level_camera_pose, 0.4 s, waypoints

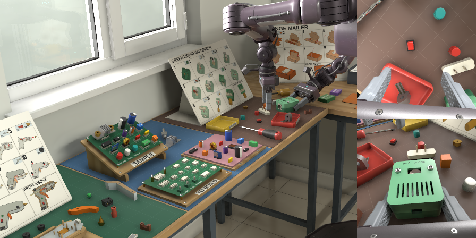R 441 721 1983, -81 45 -38, -42 1 91, 66. L 317 661 1859, 0 100 0, 1 0 100, 77. Base. Camera 1478, -2 36 93, 100 6 0
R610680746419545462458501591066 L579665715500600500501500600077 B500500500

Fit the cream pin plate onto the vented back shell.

R610680746419545462458501591056 L580666734500600500467500594077
